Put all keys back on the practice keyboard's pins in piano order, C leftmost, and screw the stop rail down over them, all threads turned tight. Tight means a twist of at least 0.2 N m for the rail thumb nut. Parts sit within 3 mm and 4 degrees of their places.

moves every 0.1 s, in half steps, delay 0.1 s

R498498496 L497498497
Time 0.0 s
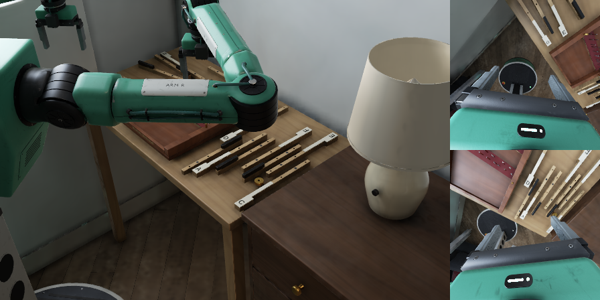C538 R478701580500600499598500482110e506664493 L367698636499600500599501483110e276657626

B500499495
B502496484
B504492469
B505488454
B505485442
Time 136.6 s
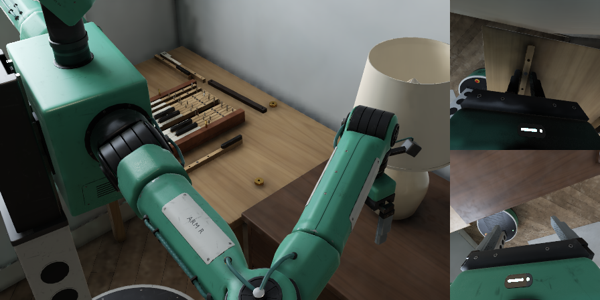C538 R554701439499600499548500412110e504665363 L372765686499600500578501563012e333643637

hold
hold
hold
L501488498
L501474498
L507444495501506498500e482478480
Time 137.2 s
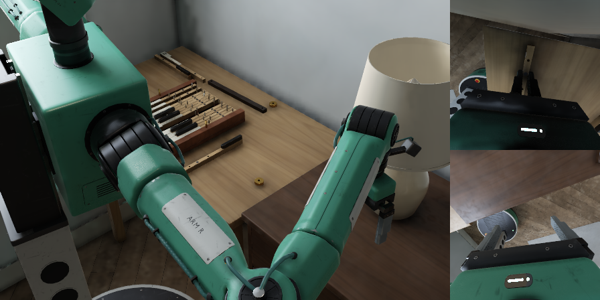C538 R554701439499600499548500412110e504665363 L373763687499600500578501563012e333641636

L520418491498514499500
L553412479498532499500
L588424468498550499500
L614452461498564499500
L626480456497572500500
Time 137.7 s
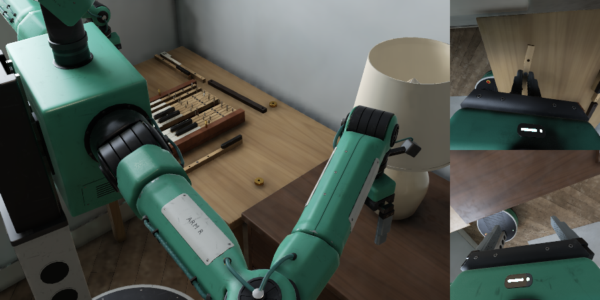C538 R554701439499600500548500412110e504665363 L391744680499600500595501531012e330637633

L630496454498574499500
L629498456498576499500
L630496454498576499500
L632498452498576499500
L629498456500574500500
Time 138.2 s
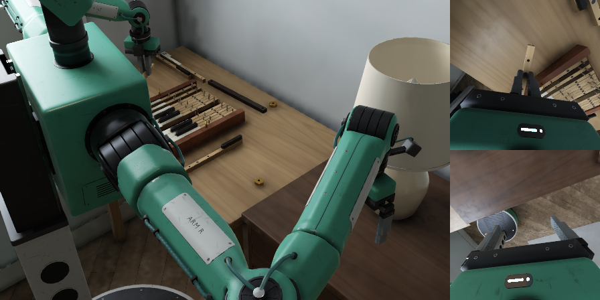C538 R554701439499600499548500412110e504665363 L423743669499600498595501468012e339653643

L625500457499572502500
L602510464499558502500
L575522471500544500500
L541528484501524498500
L513526493
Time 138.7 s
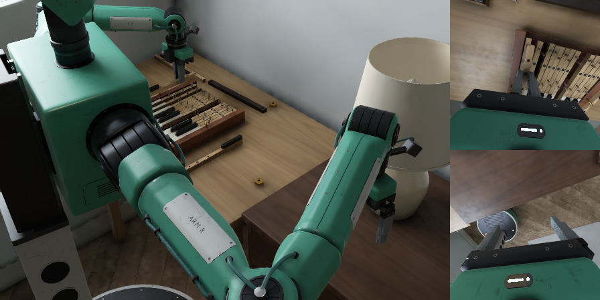C538 R554701439499600499548500412110e504665363 L450747659496600499565501424012e359680651

L500514497500502500500
L498504499
hold
hold
hold
hold
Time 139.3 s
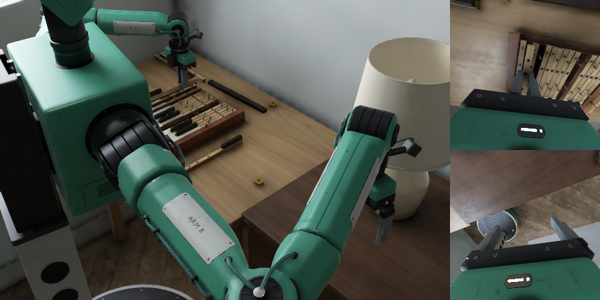C538 R554701439499600499548500412110e504665363 L451750659496600499563501423012e361683651

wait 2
L498500499
L497504500
L497508500
L498510499
L498510499
L498508499
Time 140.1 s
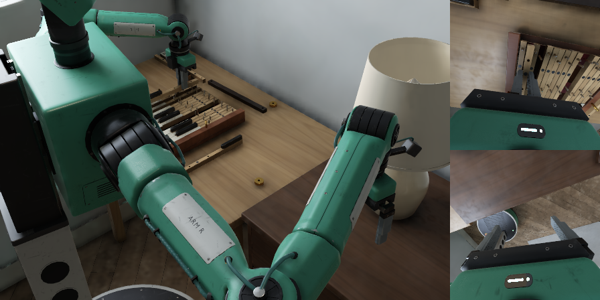C538 R554701439499600499548500412110e504665363 L451752659496600499563502423012e361683651

L498508499
L498508499
L497508500
L497508500
L498508499501498498500
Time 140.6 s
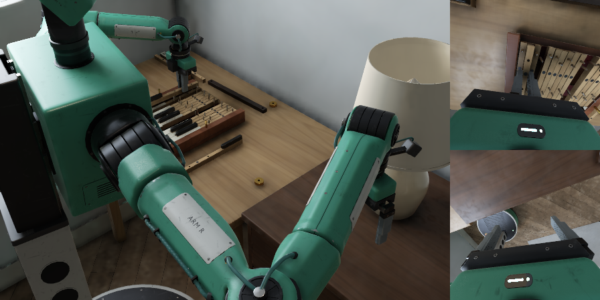C538 R554701439499600500548500412110e504665363 L451755659496600499563501423012e362684651

L497508497
L497506497501500498500
hold
hold
hold
L498498499500500500511
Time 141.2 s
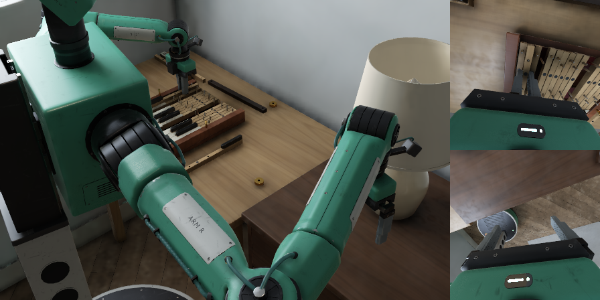C538 R554701439499600499548500412110e504665363 L451757659498600500564501423012e361684650

hold
hold
hold
hold
hold
L497490500
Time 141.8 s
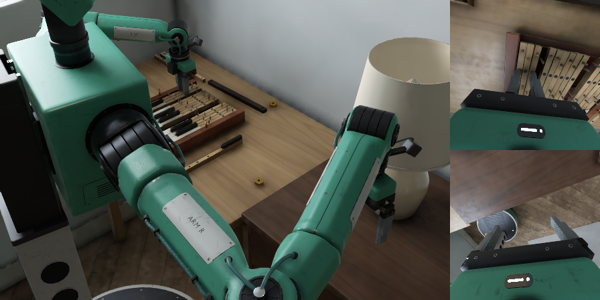C538 R554701439499600499548500412110e504665363 L451757659498600500564501423023e361684650

L498476499
L504456493
L511446480
L527458455
L544478427
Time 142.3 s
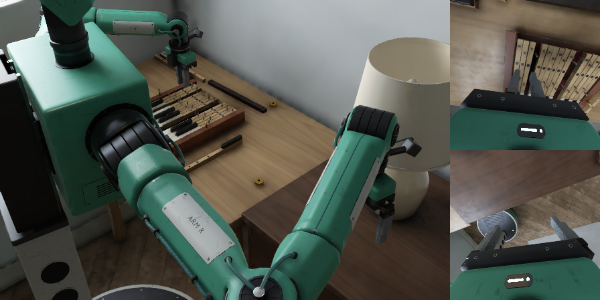C538 R554701439499600499548500412110e504665363 L452748656498600500564502423023e361682651

L554490402e556538507
Re502506501 L554496386
L547498379
L538498374
L530498372
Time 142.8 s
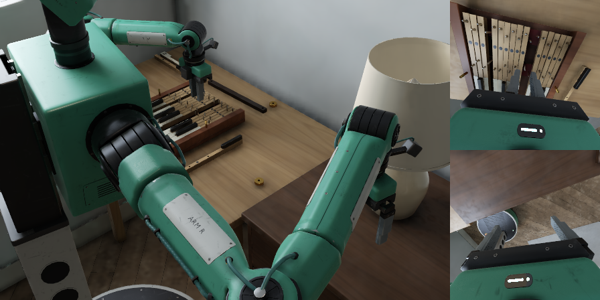C538 R554701439499600499548500412110e504665363 L466746628498600500564502423023e376692651

L521498370
L512498365500500497500
L506500363
L496500363e587540475
L489504367e592512485
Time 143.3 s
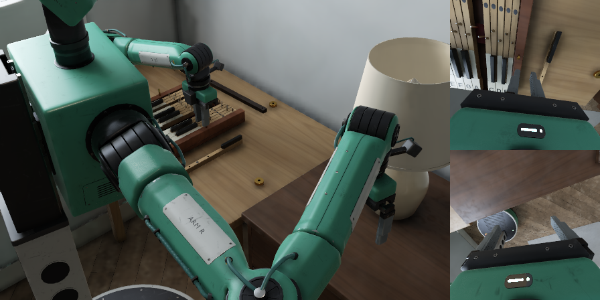C538 R554701439499600499548500412110e504665363 L470746591499600501564501423023e396706647

L486522393e572512481
L487540425
L489540460
L493528487
L496514499
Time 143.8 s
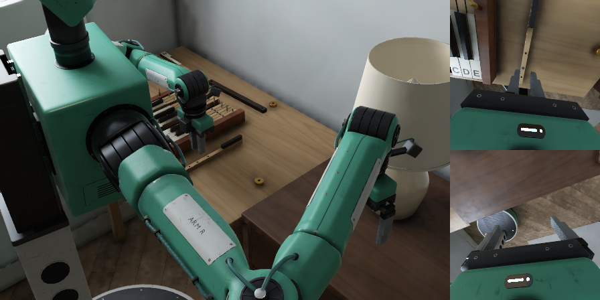C538 R554701439499600500548500412110e504665363 L467754570499600501564502423023e411713641

L499504502
hold
hold
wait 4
L497498503
hold
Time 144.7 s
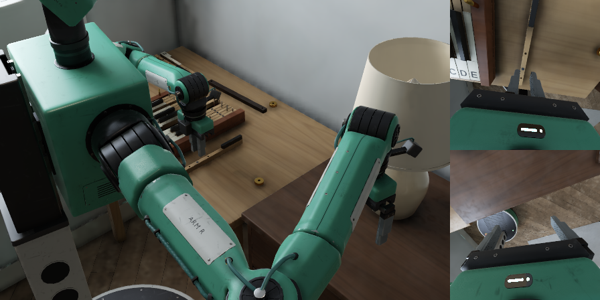C538 R554701439499600500548500412110e504665363 L467755570499600501564501423023e410713641

hold
L497500500
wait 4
L497510503
L496522505
L496530505
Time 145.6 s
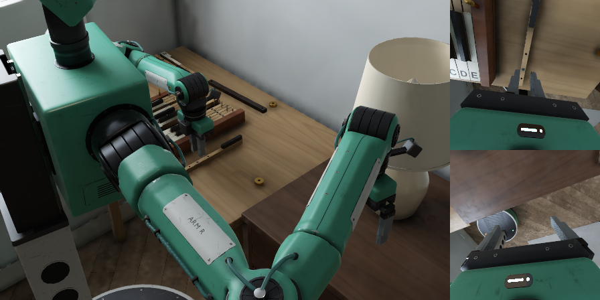C538 R554701439499600500548500412110e504665363 L467756571499600501564501423023e409714641

L496536505
L497534503
L497526500
L497518500
L497510500
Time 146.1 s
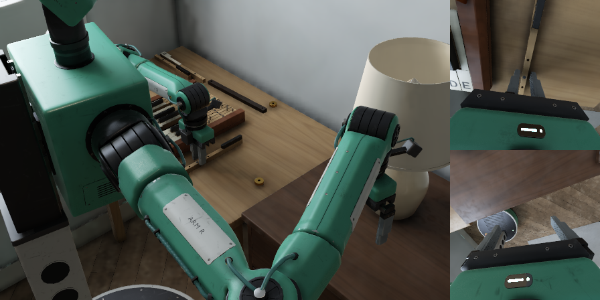C538 R554701439499600500548500412110e504665363 L467765571499600501564501423023e406716640

hold
hold
hold
L497498500500500500478
hold
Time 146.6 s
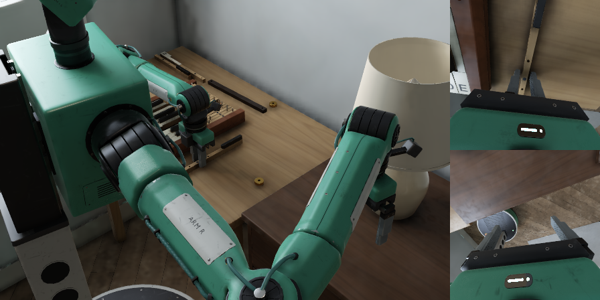C538 R554701439499600500548500412110e504665363 L467766571499600501564501423021e406716640

hold
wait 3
L499490502
L499476502
L499446502500498500500
L499420504500494500500
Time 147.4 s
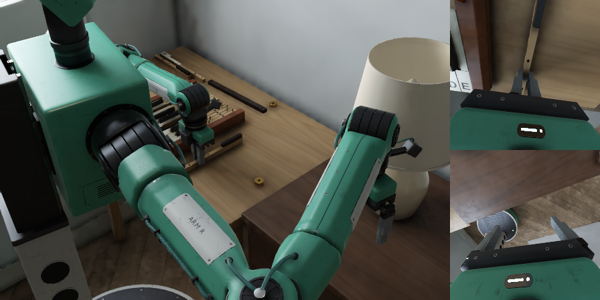C538 R554701439499600500548500412110e504665363 L467762572499600501564501423012e407714641

L502414520500474500500
L505424538500452500500e504450527
L510452557500428500500e484452529
L514478571500408500500
L513494575500400500500
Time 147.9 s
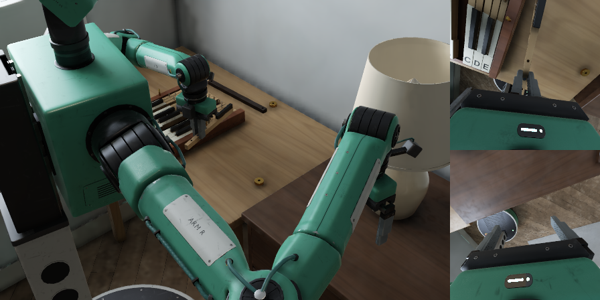C538 R554701439499600500548500412110e504666363 L469745579499600501586501449012e408705646

L512498577501398498500
L508498576501398498500
L505498576501396498500
L505498573503398500500
L502500574502398501500
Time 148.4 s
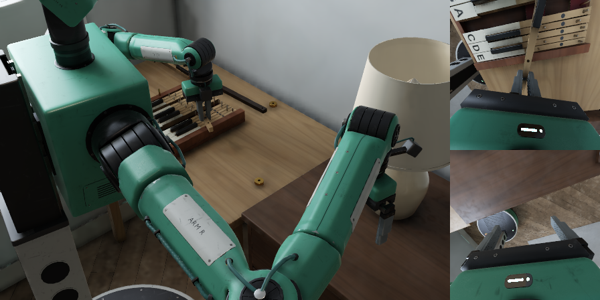C538 R554701439499600500548500412110e504665363 L473744601499600500586500550012e394702649

L500500572502398501500
L496500571503398500500
L494498570503396500500
L490498569500398500500
L488498568500400500500
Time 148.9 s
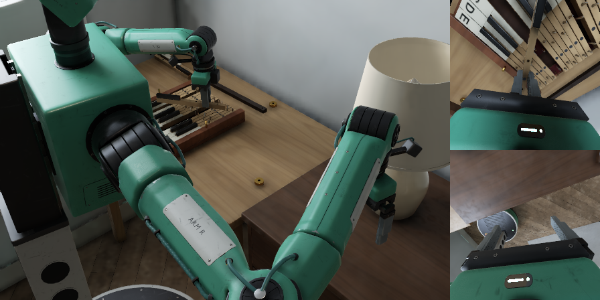C538 R554701439499600500548500412110e504665363 L473744619498600501517500599012e387701649

L488500565500402503500
L488510552500418503500
L490522538502442501500
L494528521502466501500
L496524507
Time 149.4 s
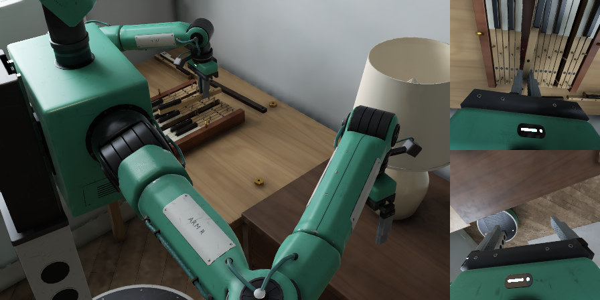C538 R554701439499600500548500412110e504666363 L470747635497600499439499579012e380701649

L497514500500498500500
L498504499
hold
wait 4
L498498499
hold
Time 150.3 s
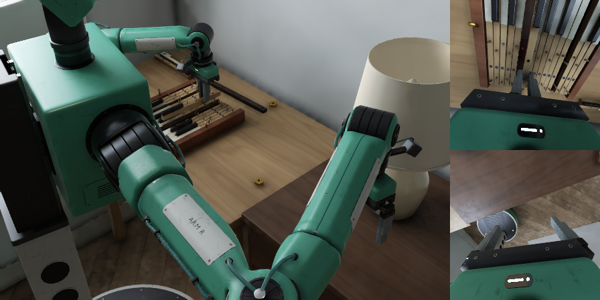C538 R554701439499600500548500412110e504666363 L470750635497600499437499578012e380701649

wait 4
L500500500
L500504500
L500508500
L499510502
L497510500
L498510499
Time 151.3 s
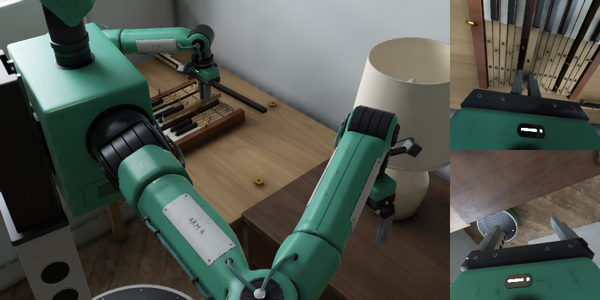C538 R554701439499600500548500412110e504666363 L471752635497600499437499578012e380702648

L498510499
L497510500
L497508500
L498508499
L498510499500500497500
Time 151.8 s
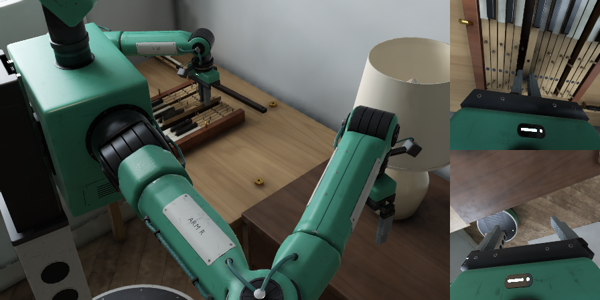C538 R554701439499600500548500412110e504666363 L470755635497600499437499578012e380703648

L498510499
L497506500501500498500
hold
hold
L498498499500500500511
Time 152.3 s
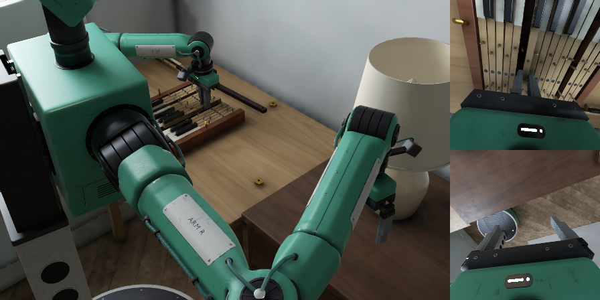C538 R554701439499600500548500412110e504666363 L470757635498600500437499578012e379703648

hold
hold
hold
hold
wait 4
Le502492504
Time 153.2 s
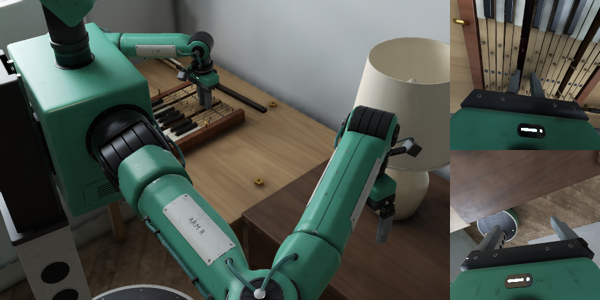C538 R554701439499600500548500412110e504666363 L471757635498600500437499578023e379704648

Le504474511
Le505460517
Le505458517
Le506462515
Le507462513
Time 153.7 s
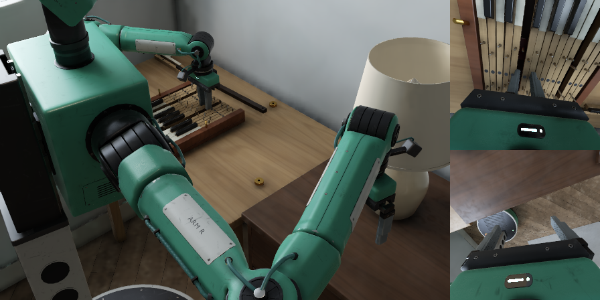C538 R554701439499600499548500412110e504665363 L470757635498600500437499578023e380696651

Le508464512
hold
hold
L498500499
hold
hold
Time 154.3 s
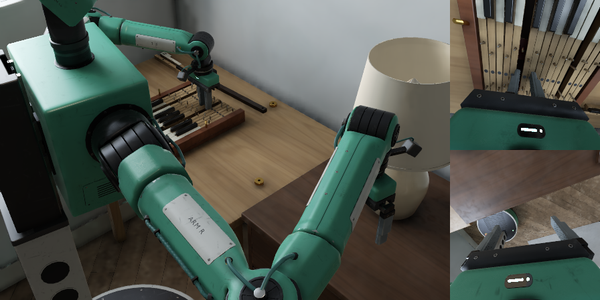C538 R554701439499600500548500412110e504665363 L470757635498600500437499577023e381689653

L498492499
L498484499
L499462502
L497442500
L497434500
L498438499
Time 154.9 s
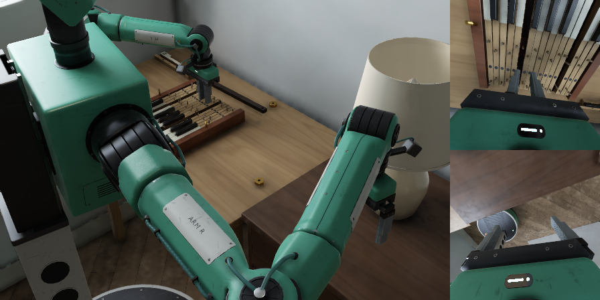C538 R554701439499600500548500412110e504665363 L471750635499600500437499578023e380687654

L498454499
L499474502
hold
L497498500
hold
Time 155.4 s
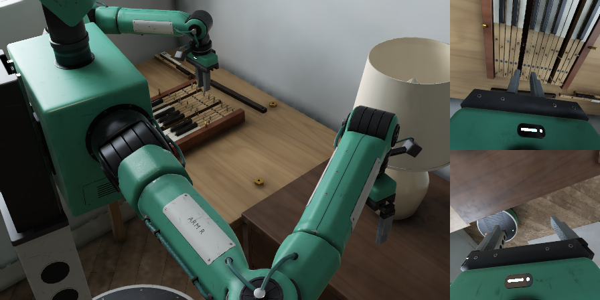C538 R554701439499600500548500412110e504665363 L471740636499600500437499577023e380684654

hold
B500500499
B501499489
B502499472
B503498456
B503498450
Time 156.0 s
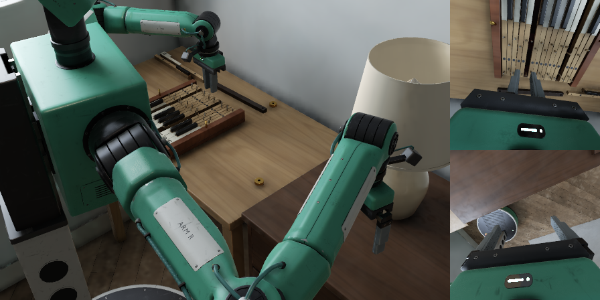C538 R550700428499600499542500409110e495665356 L482740630499600500443499582023e393684656

B502498454
B502499468
B501500486
L497500503
hold
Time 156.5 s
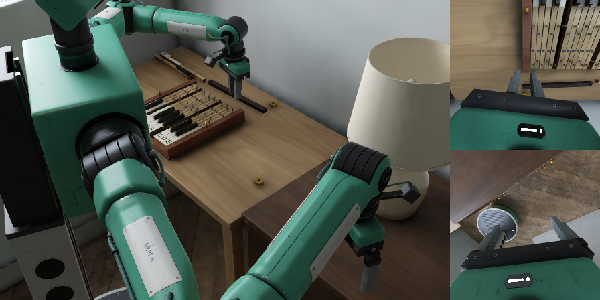C538 R544701414499600500533500405110e482665348 L496740622498600500451499587023e410684656

hold
hold
hold
hold
hold
B496502500
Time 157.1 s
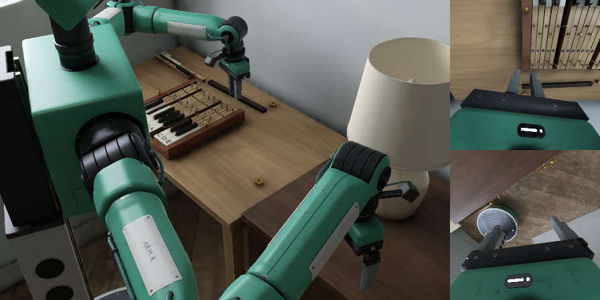C538 R544701414499600500533500405110e482665348 L496740622498600500451499587023e410684656

B486507500
B477511500
B478510500
B488506500
hold
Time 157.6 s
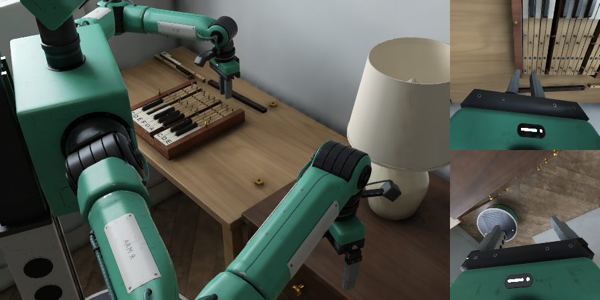C538 R533699415500600499533499405110e472665349 L485739623499600500451499587023e401684657

hold
hold
hold
hold
hold
